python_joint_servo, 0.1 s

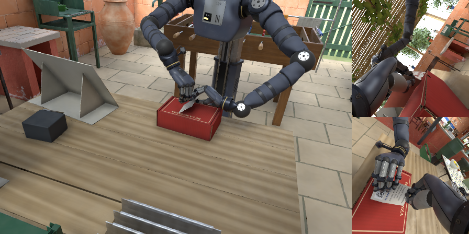R joints 69 -2 -81 60 -91 58 140, 523 172 929, 0 0 -100, -7 100 0, 0, tips 15 41 124, 22 51 126, 4 49 125, -12 51 122, -27 53 109. L joints 32 58 -75 85 4 58 20, 437 158 891, 40 -77 -49, 19 59 -78, 0, tips 15 -42 123, 20 -52 125, 4 -50 124, -12 -47 120, -28 -49 109. Torso joints 760. Base. Camera 1283 764 1422, -66 -55 -52, -66 75 5
right.servo_j([1.201, -0.039, -1.408, 1.050, -1.587, 1.007, 2.448])
right.gripper.move(0.000)
right.move_thumb(0.015, 0.041, 0.124)
right.move_index(0.022, 0.051, 0.126)
right.move_middle(0.004, 0.049, 0.125)
right.move_ring(-0.012, 0.051, 0.122)
right.move_little(-0.027, 0.053, 0.109)
left.servo_j([0.562, 1.009, -1.302, 1.488, 0.069, 1.019, 0.343])
left.gripper.move(0.000)
left.move_thumb(0.015, -0.042, 0.123)
left.move_index(0.020, -0.052, 0.125)
left.move_middle(0.004, -0.050, 0.124)
left.move_ring(-0.012, -0.047, 0.120)
left.move_little(-0.028, -0.049, 0.109)
torso.move(0.760)
base.move(0.000, 0.000, 0.000)

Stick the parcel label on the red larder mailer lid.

right.servo_j([1.187, -0.049, -1.469, 1.023, -1.555, 0.945, 2.424])
right.move_thumb(0.016, 0.043, 0.123)
right.move_index(0.021, 0.048, 0.125)
right.move_middle(0.004, 0.050, 0.125)
right.move_little(-0.027, 0.054, 0.109)
left.servo_j([0.558, 1.005, -1.304, 1.474, 0.069, 1.031, 0.339])
left.move_thumb(0.012, -0.062, 0.113)
left.move_index(0.019, -0.032, 0.116)
left.move_middle(0.004, -0.045, 0.122)
left.move_ring(-0.011, -0.043, 0.119)
